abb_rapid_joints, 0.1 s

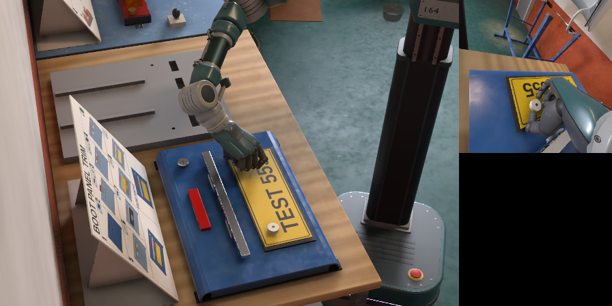R joints -1 64 -11 82 105 -76 -90, 381 -392 45, -5 4 -100, 20 98 3, 19, tips 17 23 107, 17 71 108, 6 44 74, -10 40 66, -22 39 60. Torso joints 760. Base. Camera 1623 -112 1271, -71 -18 -68, -26 97 1
MoveAbsJ [-1.0,63.6,-10.8,81.6,104.8,-76.1,-90.4], vmax, fine, tool0;
g_MoveTo 19.0;
Set_thumb [17.1,23.3,106.6];
Set_index [17.0,70.8,108.1];
Set_middle [6.5,43.8,74.3];
Set_ring [-10.2,40.2,66.1];
Set_little [-21.6,39.2,59.6];
Set_torso [760.0];
Set_base [0.0,0.0,0.0];

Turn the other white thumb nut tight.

MoveAbsJ [-1.1,63.6,-10.7,81.7,104.8,-76.0,-90.3], vmax, fine, tool0;
g_MoveTo 11.4;
Set_thumb [17.1,27.7,106.6];
Set_index [17.0,64.9,108.1];
Set_middle [5.7,43.2,73.6];
Set_ring [-10.3,40.2,65.4];
Set_little [-21.5,38.7,59.7];
